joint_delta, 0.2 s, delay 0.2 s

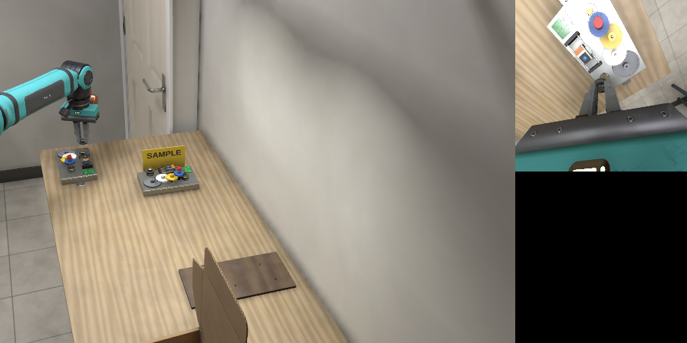R joints -31 15 78 0 87 -16, 704 393 86, 0 -1 -100, -74 67 0, 14. Base. Camera 54 -1130 988, 59 61 -53, 75 -65 8

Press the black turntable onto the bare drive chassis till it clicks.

R494504513503481507486 B500500500
